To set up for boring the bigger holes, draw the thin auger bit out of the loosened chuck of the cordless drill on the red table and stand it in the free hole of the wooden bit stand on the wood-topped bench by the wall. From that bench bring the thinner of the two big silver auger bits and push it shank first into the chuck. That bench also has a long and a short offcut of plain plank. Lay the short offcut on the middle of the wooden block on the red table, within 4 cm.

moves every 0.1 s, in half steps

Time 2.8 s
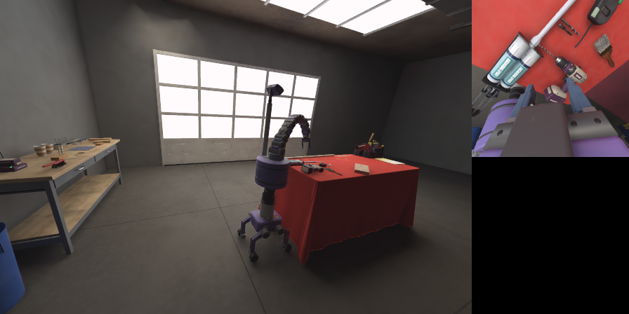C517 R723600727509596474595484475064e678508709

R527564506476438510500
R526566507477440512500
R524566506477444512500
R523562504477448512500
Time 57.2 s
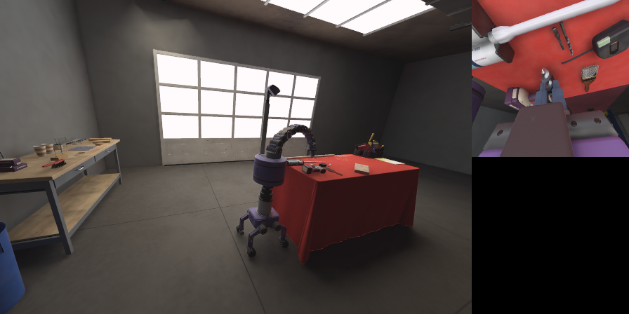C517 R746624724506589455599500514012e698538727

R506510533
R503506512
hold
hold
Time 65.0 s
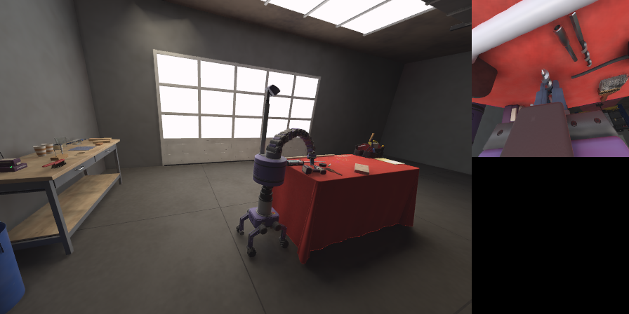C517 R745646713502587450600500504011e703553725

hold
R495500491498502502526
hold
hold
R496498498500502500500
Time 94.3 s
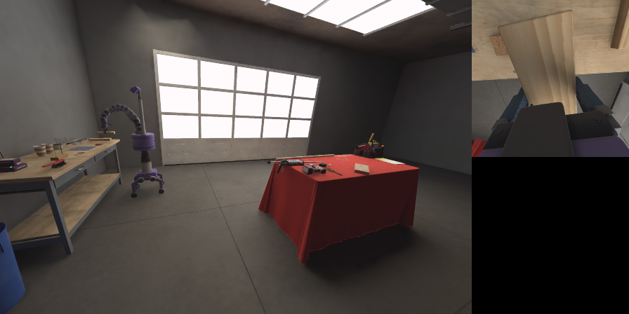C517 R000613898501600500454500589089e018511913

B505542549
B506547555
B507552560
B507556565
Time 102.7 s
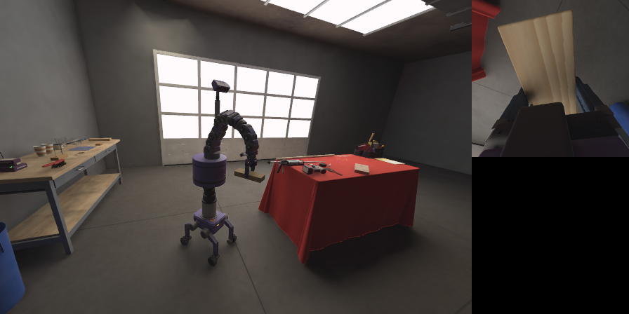C517 R531613529499600500449500414089e495512557

B504498503
B508495504
B512492506
B516490508
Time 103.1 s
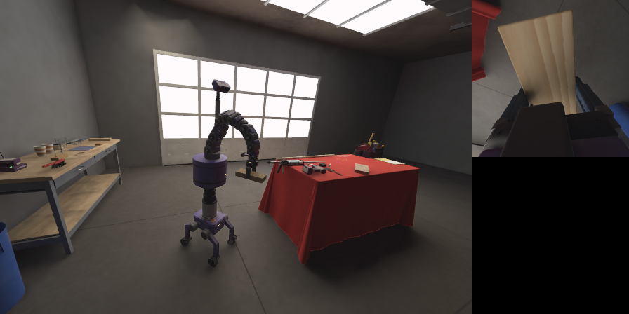C517 R534612528499600500450500413089e498512554

B520488510
B524486511
B528484513
B531483515
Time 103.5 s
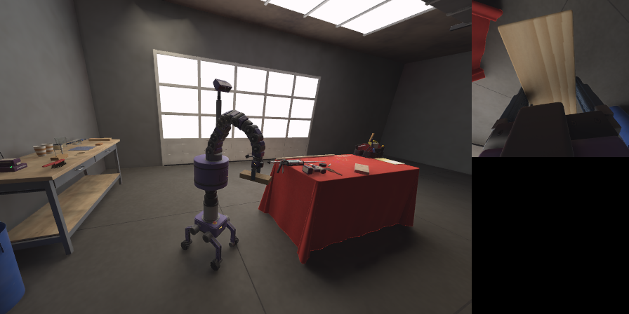C517 R543612520499600500453500412089e506512546

B534481517
B537479518
B540477519
B544475521
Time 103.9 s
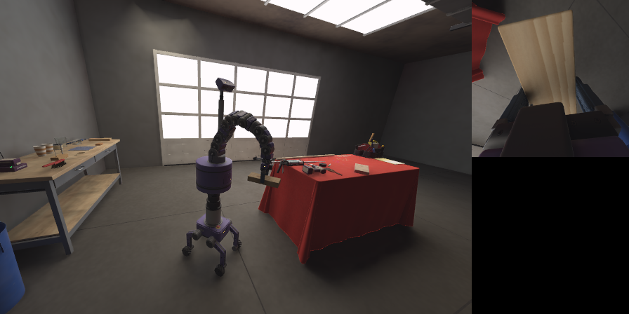C517 R558612510499600500458500409089e519512533

B547473523
B549472524
B551471525
B554470526
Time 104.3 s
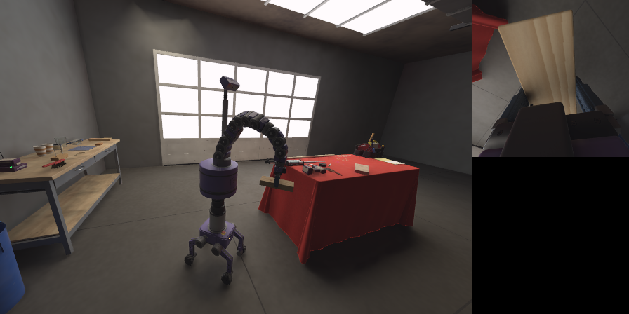C517 R578612497499600500465500406089e538512518

B556469527
B558467528
B560466529
B561466530
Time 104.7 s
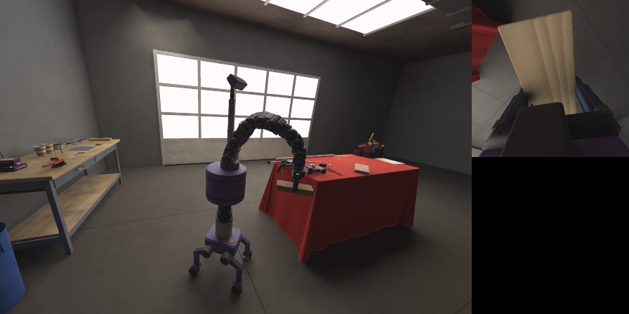C517 R603612483499600500473500404089e561512501

B562466530
B563465530
B564464531
B565464531
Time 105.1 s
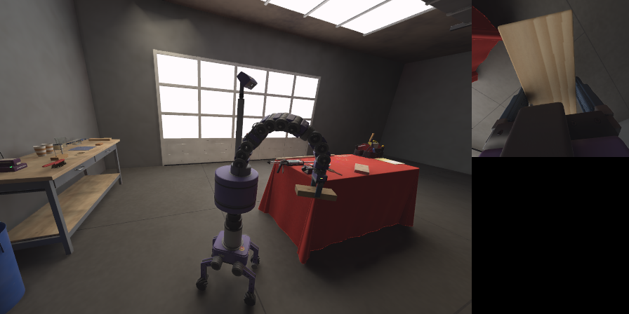C517 R632612471499600500482500402089e589512485

B565464532
B564464531
B564464531
B565464531
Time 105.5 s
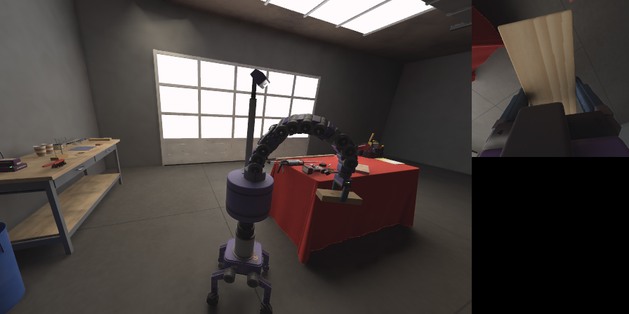C517 R663612462500600500492500400089e618512471

B564465531
B563465531
B561465530
B561466529
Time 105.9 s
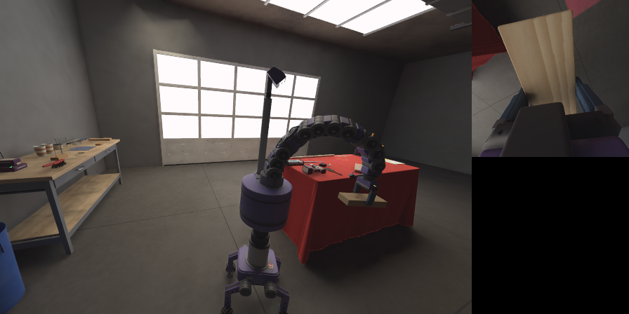C517 R693612456499600500501500400089e648512461

B559467528
B557468528
B555469527
B553470525
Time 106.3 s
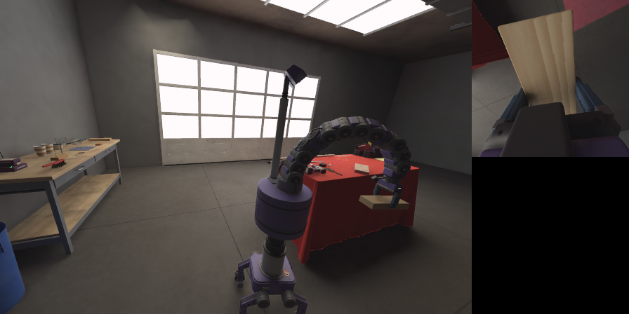C517 R722613452499600500510500400089e676512454

B551471525
B548473524
B546474522
B543476520
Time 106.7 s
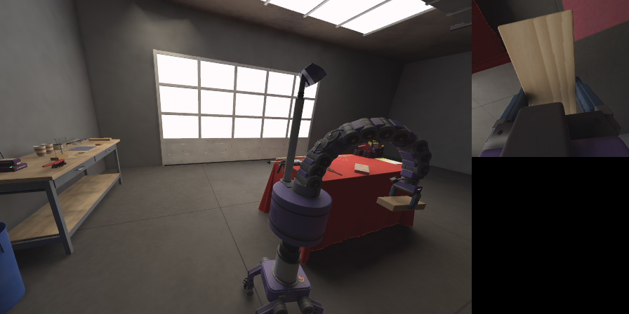C517 R746613452499600500517500401089e700512450

B540477519
B536479518
B533481517
B530483515
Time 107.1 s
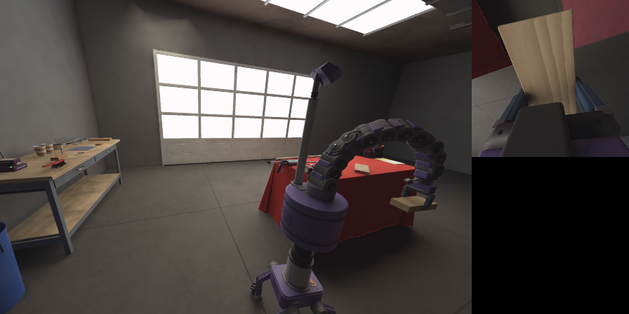C517 R764613452499600500523500403089e719512448

B526485513
B522487511
B519489509
B516491507
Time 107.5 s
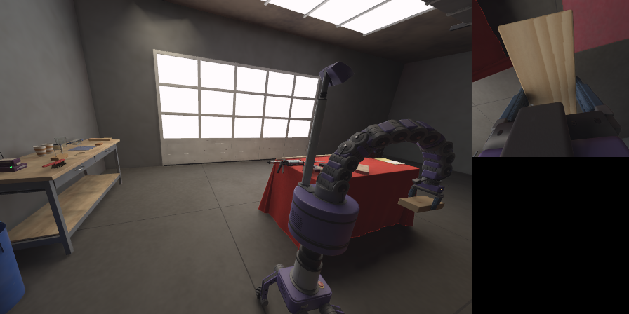C517 R776612453500600500526500403089e731511447

B512493506
B508495504
hold
hold
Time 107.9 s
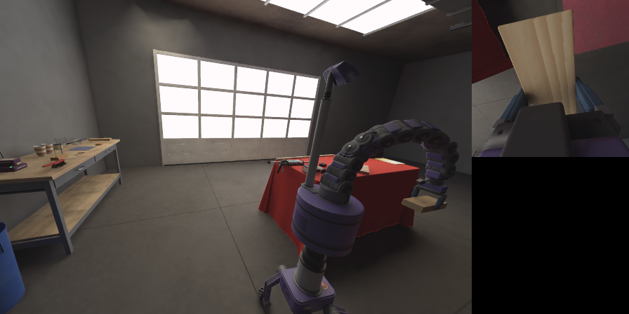C517 R780613453499600500527500404089e735511447

hold
hold
hold
hold
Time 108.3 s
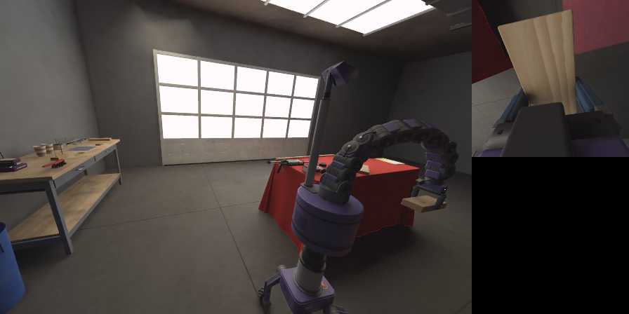C517 R780613454499600500527500404089e735512447

hold
B503500501
B508499503
B513498505
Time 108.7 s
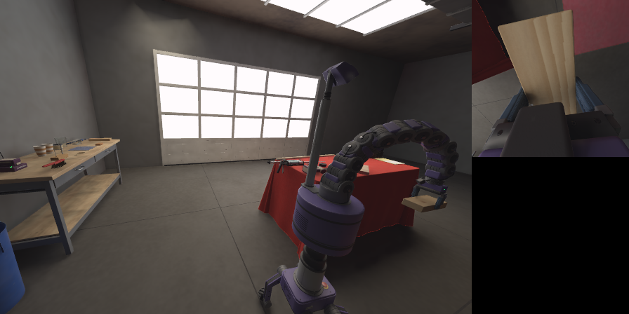C517 R782612455500600500528500404089e736512447

B518497507
B523497509
B528496510
B533496512
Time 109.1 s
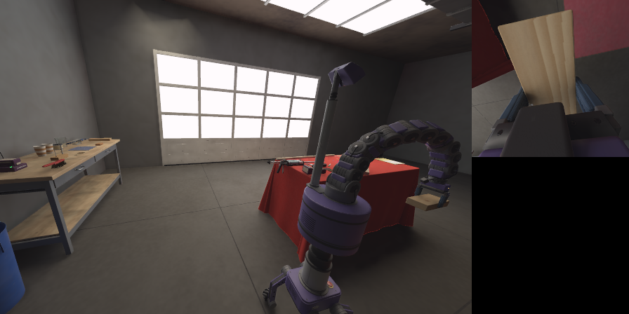C517 R793612460500600500530500405089e747512451

B537495514
B541494516
B546494517
B550494518
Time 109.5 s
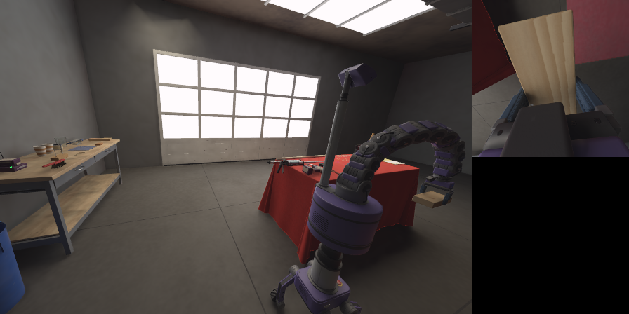C517 R812612469500600500535500406089e765512458

B554493520
B557493522
B560492523
B562492523
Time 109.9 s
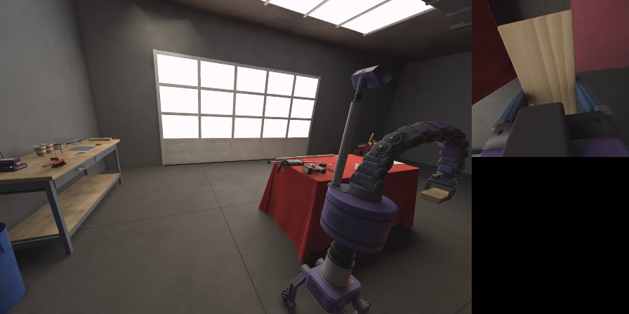C517 R836612484500600500541500409089e789512468

B565492524
B568492525
B570491526
B571491527
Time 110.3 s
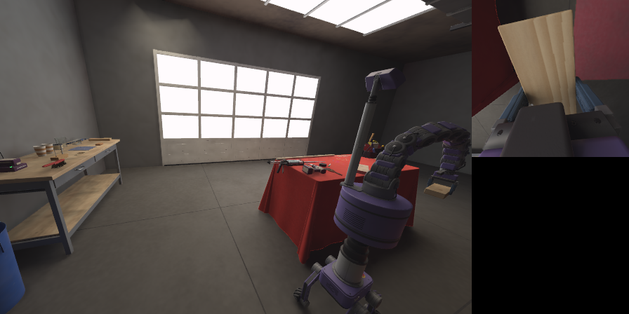C517 R864613503500600499548500413089e818512483

B571491527
B573491527
B573491528
B574492528
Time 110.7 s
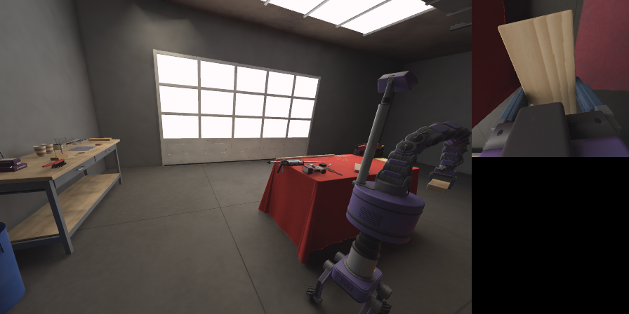C517 R892613525500600500556500417089e847512502

B573492527
B573491527
B571491527
B569491526
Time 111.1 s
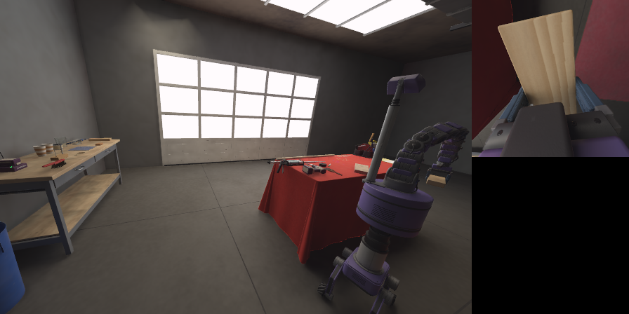C517 R917613550500600499562500422089e875512523

B568491526
B566492525
B564492524
B562492523
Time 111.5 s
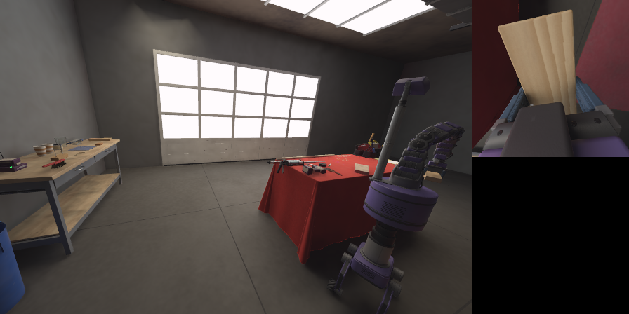C517 R938612574500600499568500427089e899512545

B557493521
B554493520
B551494519
B548494518
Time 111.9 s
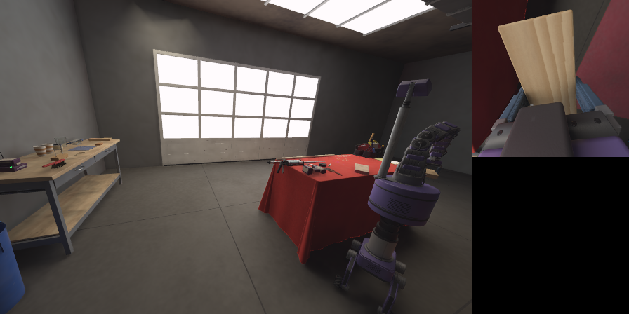C517 R954613595500600499572500431089e917511564

B543494516
B538495515
B534496513
B529496511
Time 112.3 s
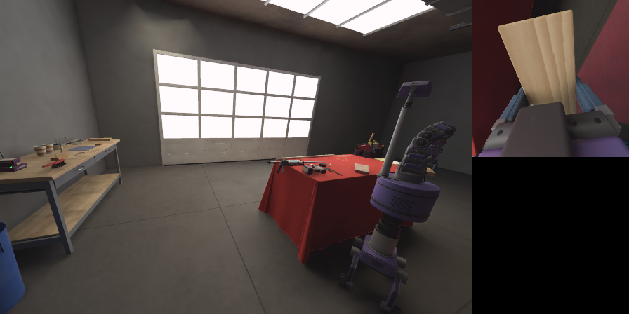C517 R965613610500600499575500434089e929512578

B525496509
B520497507
B515498506
B509499504
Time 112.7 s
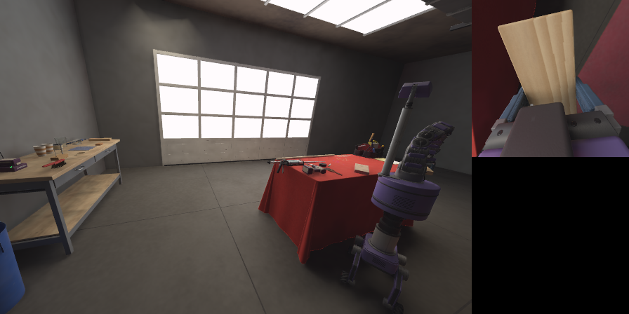C517 R970613617500600499577500436089e936512586

B504499502
hold
hold
hold
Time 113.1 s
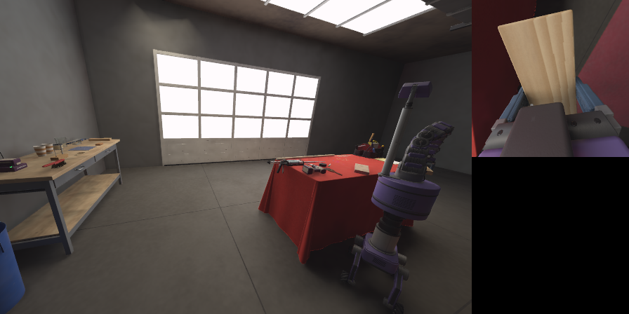C517 R970612618500600499577500436089e937512587

hold
R489496509
R477498523
R463502542
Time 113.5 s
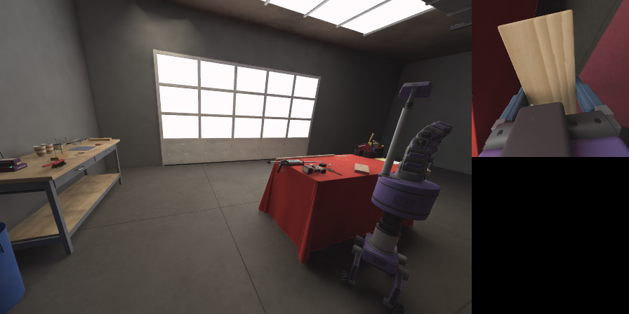C517 R967613621500600499577500436089e935511589

R451504556
R440506567
R433506573500498500500
R428508577
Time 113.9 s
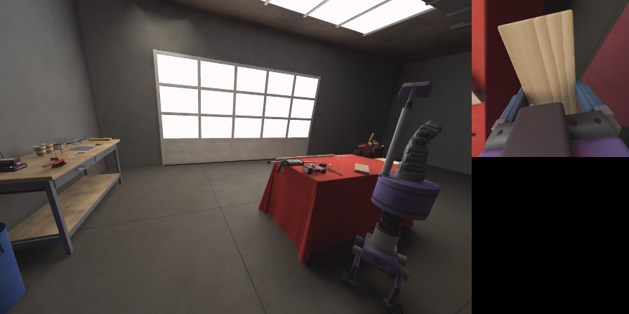C517 R954615637500600499577499437089e929512601

R431508576
R433506577
R433506577
R434506576503498500500
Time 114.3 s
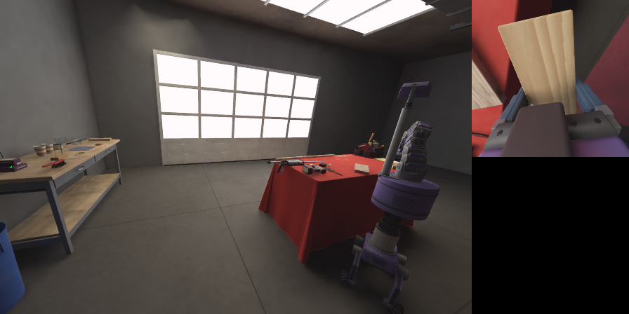C517 R939618654500600499577499437089e919513616

R434506576
R434506576
R435506577
R435506577502498501500
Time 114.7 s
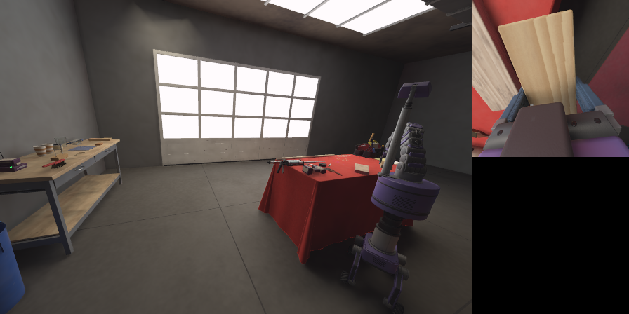C517 R925621672500600499578499437089e908517630

R435506574
R435506574
R437508575
R435508574
